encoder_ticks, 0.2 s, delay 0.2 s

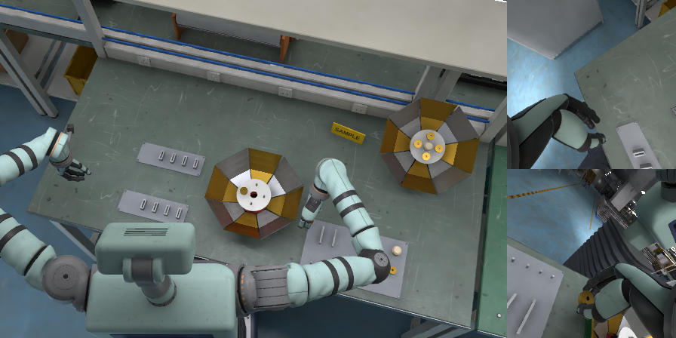R joints 16 68 -19 103 152 -136 -62, 297 -371 156, 0 0 -100, -78 62 0, 18, tips 13 23 105, 20 53 105, 5 54 105. L joints 96 80 -111 104 -97 78 -70, 429 319 217, -1 -59 -81, 15 -80 58, 16, tips 13 -25 105, 20 -54 105, 6 -54 106. Torso joints 336. Base. Camera -234 -222 1718, 41 1 -91, 0 -100 -1
2236,2817,1829,3215,3782,506,1344,18,13,23,105,20,53,105,5,54,105,3139,2954,788,3231,943,2939,1248,16,13,-25,105,20,-54,105,6,-54,106,336,0,0,2048

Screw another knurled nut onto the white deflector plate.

2612,2803,1387,3220,3796,448,1082,3,13,33,102,19,48,104,5,48,103,3140,2957,788,3235,943,2939,1248,17,13,-25,105,20,-53,105,6,-54,106,335,0,0,2048
